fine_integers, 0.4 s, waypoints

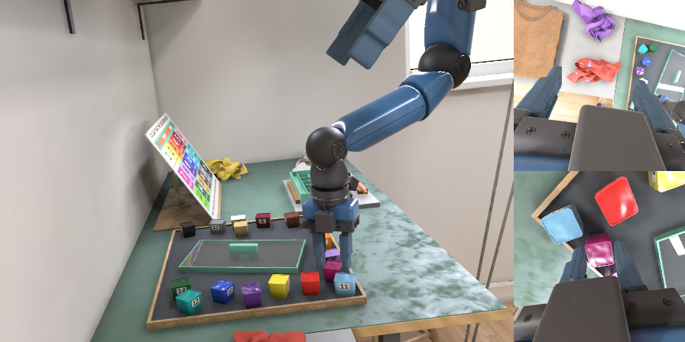R 421 -135 44, 0 0 -100, 76 -65 0, 39. L 495 132 438, 63 -13 -77, -20 -98 0, 94. Camera 750 650 457, -24 -94 -25, -96 27 -10
42079,-13477,4439,28522,13073,-20,3886,49469,13164,43797,28756,-2887,10459,9400

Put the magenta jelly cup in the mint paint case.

42137,-13476,4922,28520,13073,-10,2694,49491,13152,43792,28757,-2887,10458,9400
